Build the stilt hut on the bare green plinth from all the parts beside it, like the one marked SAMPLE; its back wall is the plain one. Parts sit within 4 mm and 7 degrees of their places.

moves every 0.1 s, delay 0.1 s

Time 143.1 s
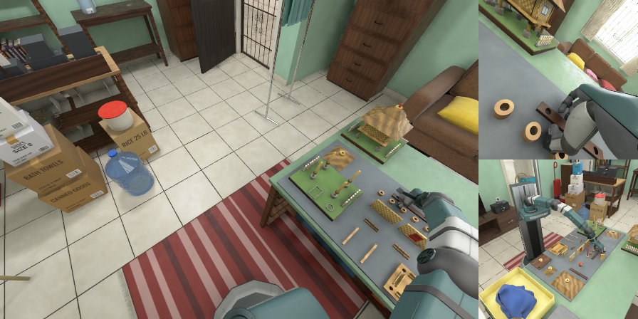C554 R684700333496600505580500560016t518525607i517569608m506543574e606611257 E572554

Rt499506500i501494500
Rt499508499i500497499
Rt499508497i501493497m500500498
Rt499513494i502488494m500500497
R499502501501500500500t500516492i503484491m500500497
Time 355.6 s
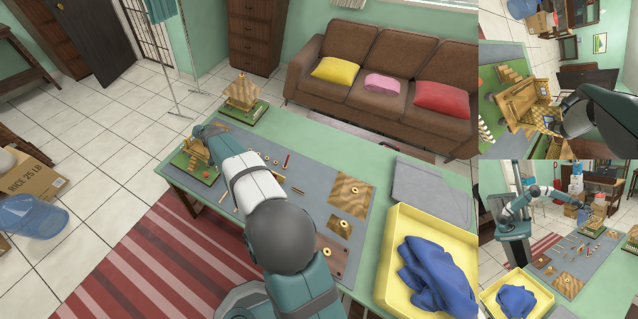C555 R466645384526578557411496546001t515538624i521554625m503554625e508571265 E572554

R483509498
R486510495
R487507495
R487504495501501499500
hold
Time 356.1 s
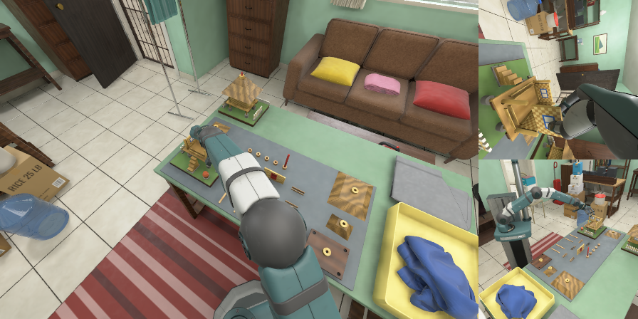C555 R464648385526578558411496545001t515538624i521554625m503554625e507576267 E572554

hold
hold
R489501495501502500500
R490502495502502501500
R491503495503503502500
R491505495503503502500
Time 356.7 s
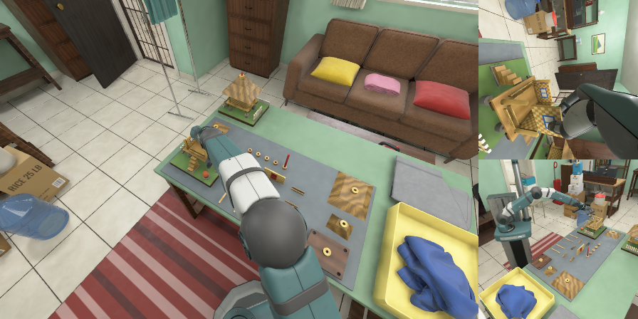C555 R465649385525577559411493546001t515538624i521554625m503554625e507575267 E572554

R491512495
R490521495
R489527496
R489528496
R489523495
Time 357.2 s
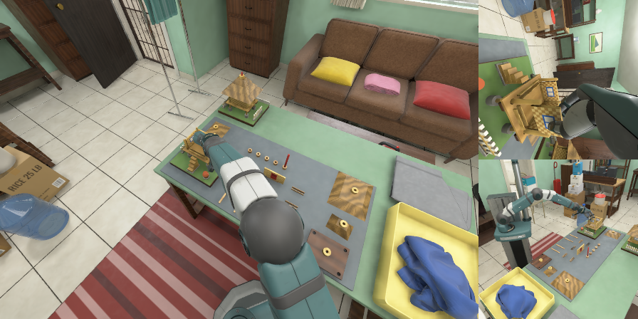C555 R465657385524576560412491547001t515538624i521554625m503554625e507578268 E572554

R488516495
R488508495
R488504495
R489502495
hold
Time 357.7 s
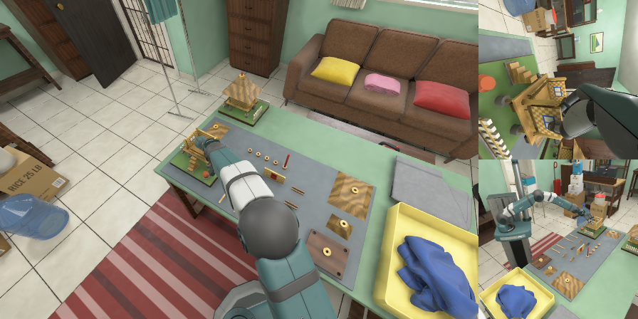C555 R465663385524576560412491547001t515538624i521554625m503554625e506581270 E572554

hold
R488502495
R489503495500502500500
R489505495
R489506495
R488506495500501499500
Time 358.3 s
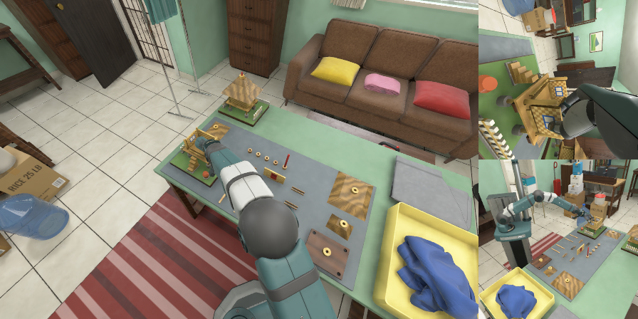C555 R466664385524577559413490548001t515538624i521554625m503554625e506582270 E572554

R488506495
R489506495
R489506495
hold
hold
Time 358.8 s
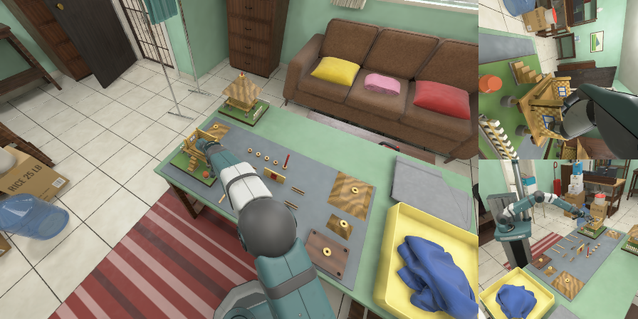C555 R465667385524577559413491548001t515538624i521554625m503554625e506583271 E572554

R489502495
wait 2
Rt501506498i500496499m501498499
Rt501500500i500499500m500500501
Rt500498500i500502500m500502500
Rt500496500i500504500m499504500
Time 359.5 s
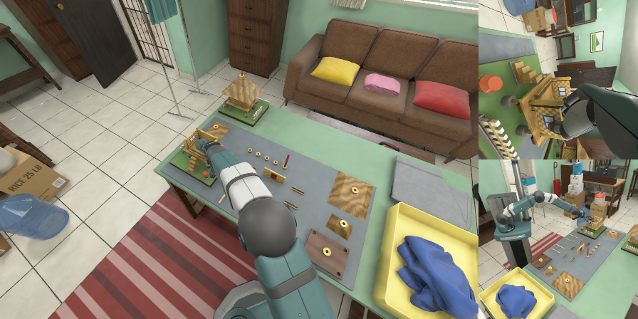C555 R466667385524577559413491548002t515537624i521554626m504555626e506583271 E572554

Rt500492500i500509500m500510500
Ri500509500m500508500
Rt500496500i500506500m501505500
Ri500502500
hold
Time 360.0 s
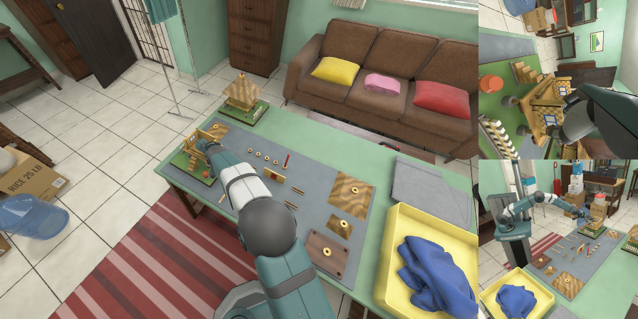C555 R466667385524577559413491548020t515529624i521564625m503564625e506584271 E572554

hold
R488498496
R488492496
R488482495
R489472494
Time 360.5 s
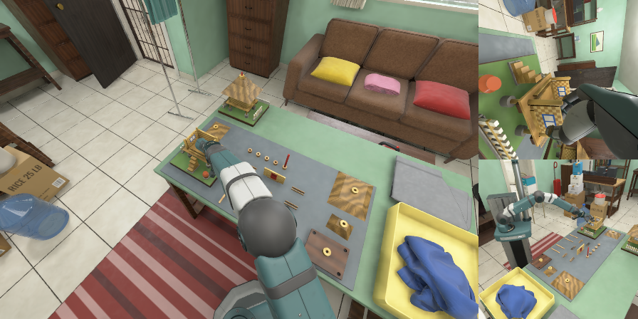C555 R465666385524577559413491548020t515529624i521564625m504564626e506583270 E572554

R491469494500502501500t500499500i500501500m500502500
R496475493498505503500
R502485492497508505500
R508494490496510508500i500501500
R512500489495513510500
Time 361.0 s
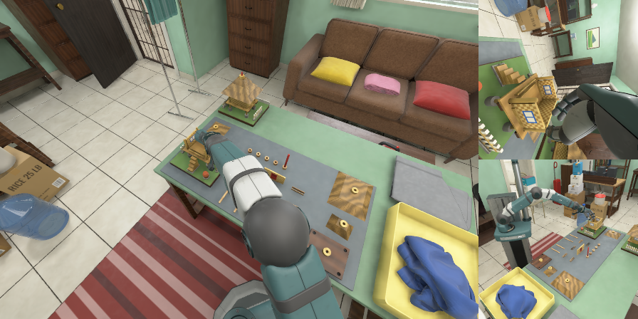C555 R468653384523580556416488552022t515528624i521565625m504566626e508575267 E572554

R514503488494514511500
R515505489494515511500
R515507489494515511500
R515508489495515511500
R516509489495515511500
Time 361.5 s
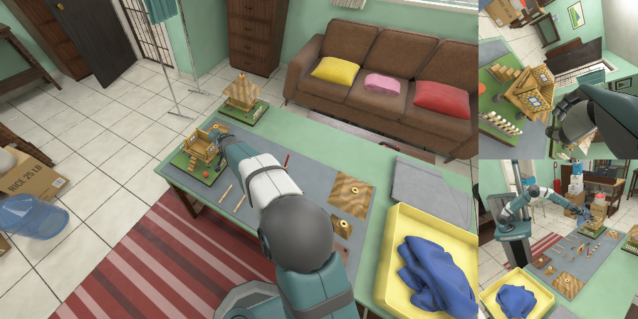C555 R481655380517589543433478571023t515528624i521566625m504566626e514569265 E572554

R516508489495515512500
R516508489495515512500
R515509489496515511500
R515509489496515511500
R515509489496515511500
